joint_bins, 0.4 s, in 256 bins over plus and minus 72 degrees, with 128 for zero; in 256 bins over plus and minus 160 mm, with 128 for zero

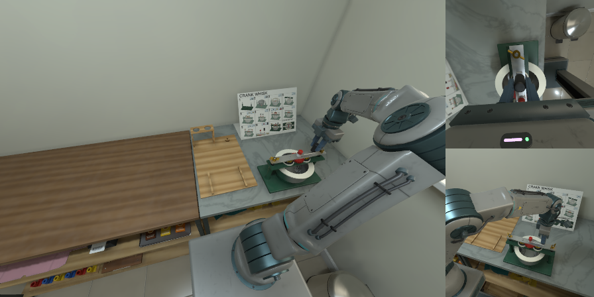R joints 90 32 51 95 -25 67 59, 366 -406 212, 0 2 -100, -100 2 0, 23. Torso joints 532. Base. Head -14 46. Camera 2 130 695, 68 -17 -72, -25 -97 0

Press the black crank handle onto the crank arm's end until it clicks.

127 129 127 129 127 126 129 35 128 128 128 128 128 128
